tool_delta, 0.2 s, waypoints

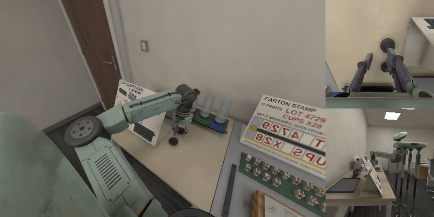R 94 474 385, 0 100 0, -81 0 58, 38. Base. Head 36 38. Camera 572, 0 62 79, 100 0 0

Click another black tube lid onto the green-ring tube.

R510530538500500501500 B500501500
